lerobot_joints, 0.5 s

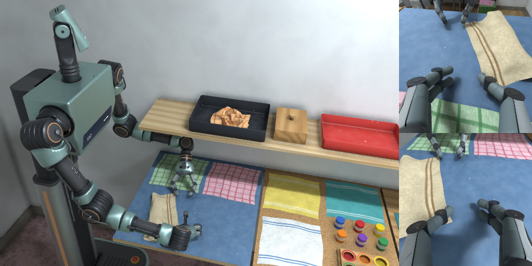R joints 20 -2 61 48 -87 -15, 496 -44 805, -8 76 -64, 99 14 5, 45, tips 0 -31 146, 12 30 147, -12 31 147. L joints -4 15 88 65 -78 -2, 421 152 804, 14 -75 -64, -99 -14 -5, 45, tips 0 31 146, 12 -30 147, -12 -31 147. Torso joints 781. Base. Camera 754 -1015 1975, -18 80 -56, 97 23 2
{"right_j1.pos": 19.7, "right_j2.pos": -1.6, "right_j3.pos": 60.5, "right_j4.pos": 48.4, "right_j5.pos": -87.4, "right_j6.pos": -14.5, "right_grip.pos": 35, "right_thumb_x.pos": 0.0, "right_thumb_y.pos": -31.3, "right_thumb_z.pos": 145.7, "right_index_x.pos": 11.5, "right_index_y.pos": 30.1, "right_index_z.pos": 146.5, "right_middle_x.pos": -11.5, "right_middle_y.pos": 31.0, "right_middle_z.pos": 146.9, "left_j1.pos": -4.4, "left_j2.pos": 14.5, "left_j3.pos": 88.2, "left_j4.pos": 64.8, "left_j5.pos": -78.2, "left_j6.pos": -1.9, "left_grip.pos": 36, "left_thumb_x.pos": 0.0, "left_thumb_y.pos": 31.4, "left_thumb_z.pos": 145.6, "left_index_x.pos": 11.5, "left_index_y.pos": -30.4, "left_index_z.pos": 146.5, "left_middle_x.pos": -11.5, "left_middle_y.pos": -30.8, "left_middle_z.pos": 146.6, "t1.pos": 781.2, "forward.pos": 0.0, "left.pos": 0.0, "turn_left.pos": 0.0}

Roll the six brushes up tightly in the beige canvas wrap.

{"right_j1.pos": 18.3, "right_j2.pos": -1.6, "right_j3.pos": 67.2, "right_j4.pos": 48.5, "right_j5.pos": -91.7, "right_j6.pos": -10.5, "right_grip.pos": 45, "right_thumb_x.pos": 0.0, "right_thumb_y.pos": -37.9, "right_thumb_z.pos": 145.7, "right_index_x.pos": 11.5, "right_index_y.pos": 36.8, "right_index_z.pos": 146.5, "right_middle_x.pos": -11.5, "right_middle_y.pos": 36.8, "right_middle_z.pos": 146.9, "left_j1.pos": -5.9, "left_j2.pos": 14.7, "left_j3.pos": 94.7, "left_j4.pos": 63.9, "left_j5.pos": -80.0, "left_j6.pos": 3.7, "left_grip.pos": 45, "left_thumb_x.pos": 0.0, "left_thumb_y.pos": 38.1, "left_thumb_z.pos": 145.5, "left_index_x.pos": 11.5, "left_index_y.pos": -37.2, "left_index_z.pos": 146.5, "left_middle_x.pos": -11.5, "left_middle_y.pos": -36.6, "left_middle_z.pos": 146.6, "t1.pos": 781.2, "forward.pos": 0.0, "left.pos": 0.0, "turn_left.pos": 0.0}
